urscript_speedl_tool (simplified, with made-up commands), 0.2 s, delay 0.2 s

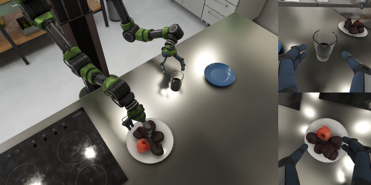R -47 916 398, 8 95 -29, -83 23 52, 89, tips 0 -54 146, 12 53 147, -12 53 147. L 154 949 790, 20 48 -85, -97 0 -23, 93, tips 0 55 145, 12 -54 146, -12 -54 146. Camera 1060, -5 83 56, 100 5 0

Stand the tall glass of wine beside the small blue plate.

right: speedl(in_tool([0.000, 0.000, 0.000, 0.00, 0.00, 0.00]), a=5)
right: rq_move(74)
right: set_thumb([0.000, 0.000, 0.000])
right: set_index([0.000, 0.000, 0.000])
right: set_middle([0.000, 0.000, 0.000])
left: speedl(in_tool([0.001, 0.001, 0.076, -0.01, 0.00, -0.01]), a=5)
left: rq_move(120)
left: set_thumb([0.000, -0.040, 0.000])
left: set_index([0.000, 0.032, 0.002])
left: set_middle([0.000, 0.032, 0.002])
